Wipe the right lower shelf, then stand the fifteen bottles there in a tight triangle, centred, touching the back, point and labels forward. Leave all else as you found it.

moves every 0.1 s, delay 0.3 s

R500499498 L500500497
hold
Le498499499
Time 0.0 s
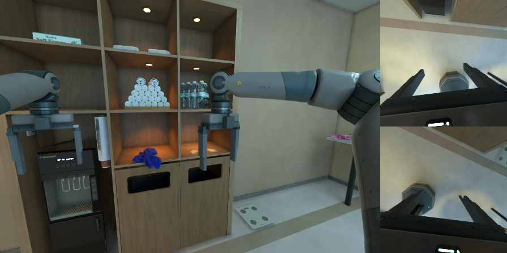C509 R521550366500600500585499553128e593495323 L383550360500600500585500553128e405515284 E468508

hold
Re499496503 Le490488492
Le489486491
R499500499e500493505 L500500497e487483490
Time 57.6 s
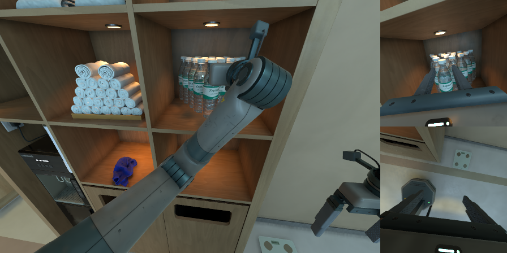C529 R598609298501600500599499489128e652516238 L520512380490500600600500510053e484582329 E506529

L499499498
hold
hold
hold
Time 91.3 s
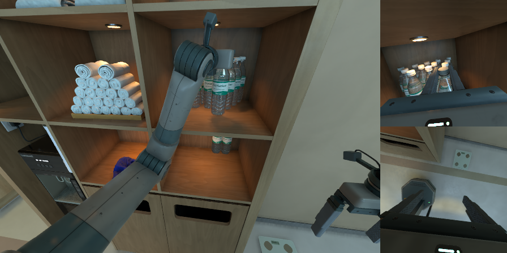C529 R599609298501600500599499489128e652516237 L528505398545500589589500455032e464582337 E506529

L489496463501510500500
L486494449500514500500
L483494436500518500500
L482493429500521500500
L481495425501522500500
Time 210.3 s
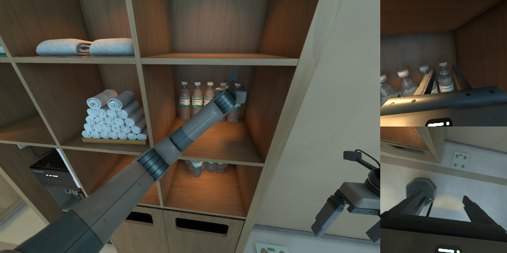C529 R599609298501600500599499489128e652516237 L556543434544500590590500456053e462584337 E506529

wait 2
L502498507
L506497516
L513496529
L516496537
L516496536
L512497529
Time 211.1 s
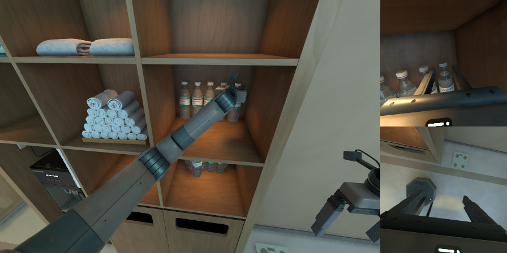C529 R599609298501600500599499489128e652516237 L558543439544500590590500456053e465581337 E506529

L508498519
L503498511
L500498505
hold
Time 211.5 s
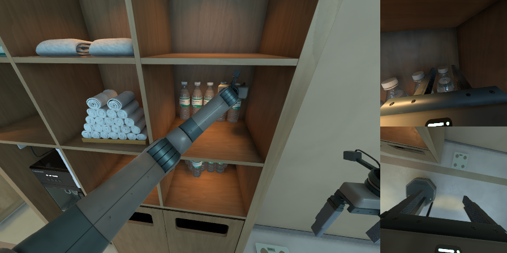C529 R598609298501600500599499489128e652516237 L563542449544500590590500456053e471573336 E506529

hold
L499499499500499500473
hold
hold
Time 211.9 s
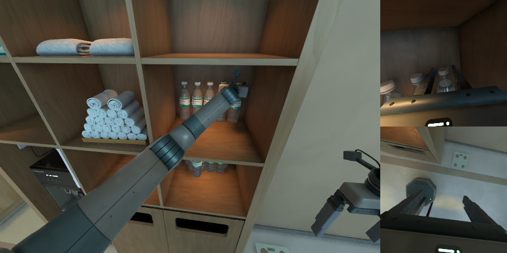C529 R598609298501600500599499489128e652516237 L564542451544500590590500456053e475570335 E506529

hold
L498498498
L498492497501501499492
L497487494
L494483484501502499500e487500505
L490482472501503500500e476509507
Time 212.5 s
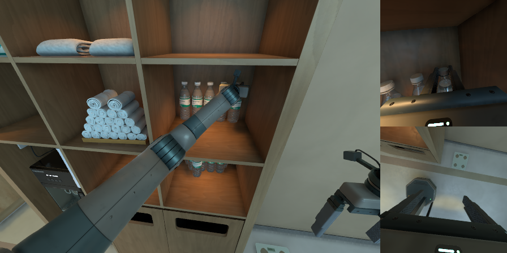C529 R598609298501600500599499489128e652516237 L564542452543500590590500457032e476569335 E506529

L484485458501506500500
L480490448500508500500
L479493445501508500500
L481496447501508500500
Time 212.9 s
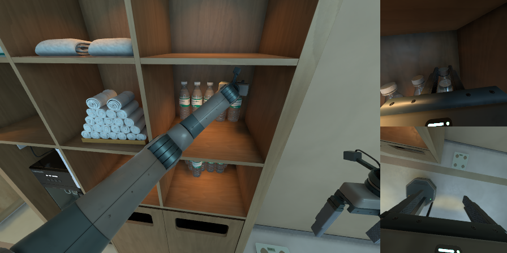C529 R598610297501600500599499489128e652516236 L563539448545500590590500455032e471570336 E506529

L485497457501506500500
L489497468501505499500
L493497480
hold
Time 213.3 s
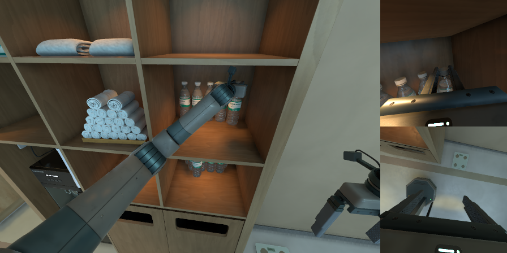C529 R598609297501600500599499489128e652517237 L557537433551500586586500449032e458580339 E506529

hold
hold
hold
hold
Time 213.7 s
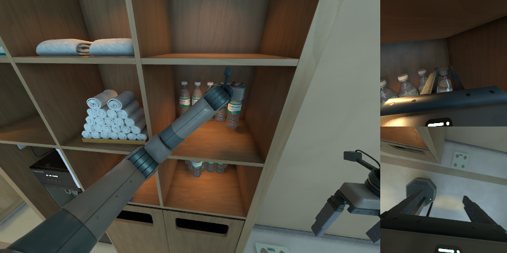C529 R599610297501600500599499489128e652517237 L555537425555500583583500445032e453584339 E506529

hold
L498496498
L498495498
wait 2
L498497498
hold
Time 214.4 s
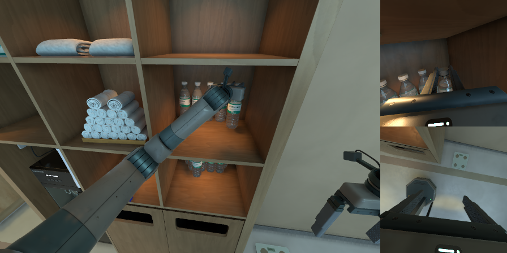C529 R599609297501600500599499489128e652517237 L555537425555500583583500445032e453584339 E506529

hold
L497497490
L495498479e495504500
L493498462
L491497447
L489496434500502500500
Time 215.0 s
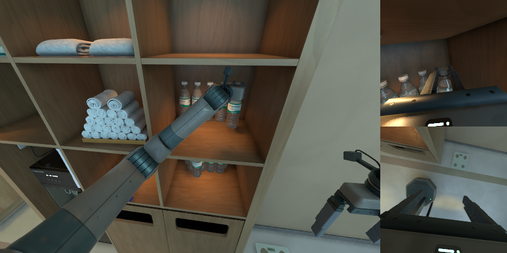C529 R599610297501600500599499489128e652517236 L554537424555500583583500445032e452585339 E506529

L486495428501504500500
L485495424501507500500e482515497
L484494423501508499500e481512498
L483494423500509499500
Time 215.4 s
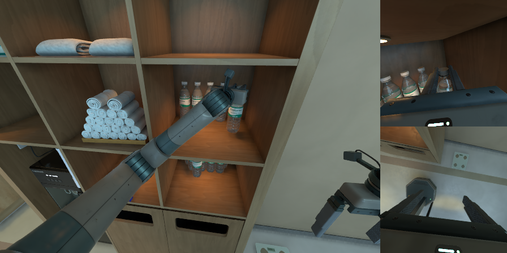C529 R599609297501600500599499489128e652517236 L553537410555500583583500445032e450588338 E506529

L483494423500510499500
L483494423500511500500
L484495423501511500500
L484501423501511500500e489507498
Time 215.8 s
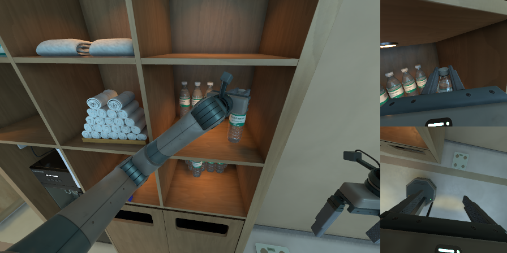C529 R599609298501600500599499489128e652517237 L547536384563500578578500437032e443593337 E506529

L484510427501511500500e488514495
L485528439501512500500e478528488
L487544454500512500500e468544480
L490559473500511499500e458557471
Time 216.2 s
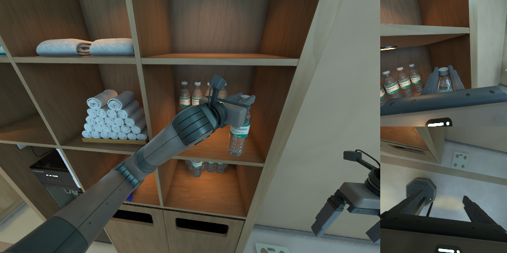C529 R599609298501600500599499489128e652517237 L543535363570500571571500430032e440595337 E506529

L492567488500510499500
L494573497500508500500
L495574501500507500500
L494574502500505500500
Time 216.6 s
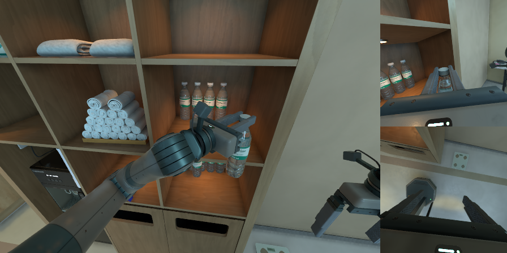C529 R599610298501600500599499489128e652517237 L539547347578500562562500422032e432606332 E506529

L493574502
L491574502e465541448
L489574501500498500500e472540446
L487574500500495500500e480541441
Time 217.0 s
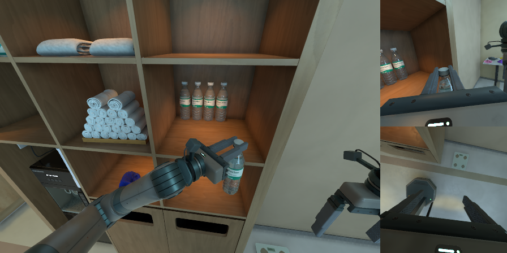C529 R599609298501600500599499489128e653517237 L538570347583499555555500417032e417625318 E506529

L486573501500491500500e490544435
L485571507501488500500
L484569517501485500500
L484561532501484500500
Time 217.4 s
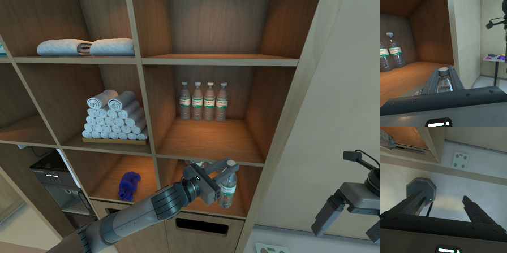C529 R599609298501600500599499489128e653517237 L535595349583500556556500417032e407638301 E506529

L484552546500483500500
L486539560500483500500
L488528568501483499500e540511495
L490517573501484499500e544505508
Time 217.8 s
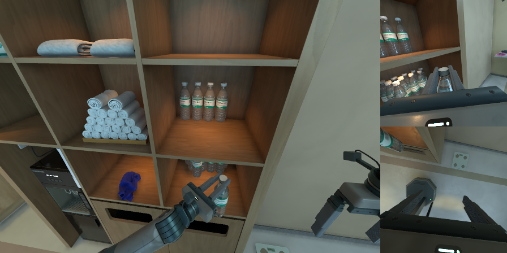C529 R599610298501600500599499489128e653517238 L530619356573499569569500427032e410654277 E506529

L491510575501485499500
L492505576501485499500
L492503576501486499500
L494503575501487499500
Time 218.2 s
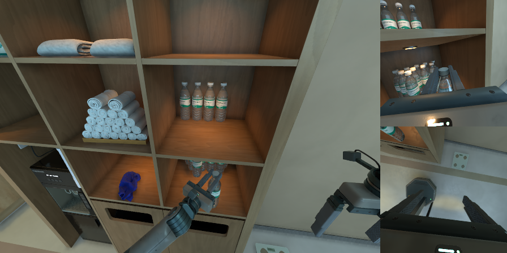C529 R599610298501600500599499489128e653517237 L527629374561498579579501439032e419656275 E506529

L494503573501489499500e549485530
L496504569500491500500
L497503563500494500500
L499502553
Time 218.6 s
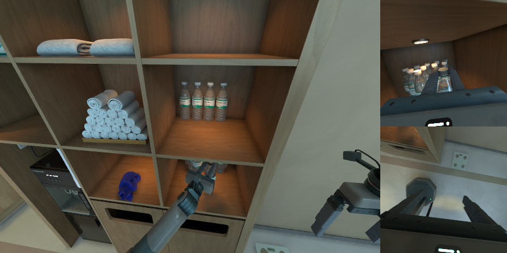C529 R599609298501600500599499489128e652517237 L525632402547497588588501453032e438654283 E506529

L499500543
L500499532
L500498523
L500500512
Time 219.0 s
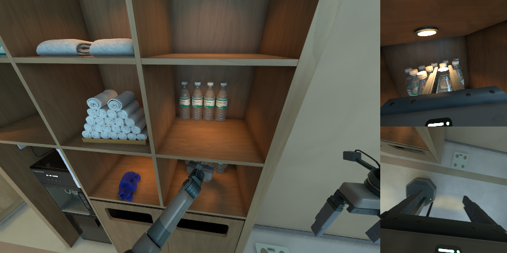C529 R599610298501600500599499489128e652516237 L524635419541497591591501459032e446650290 E506529

L498502504
L498500500
hold
hold
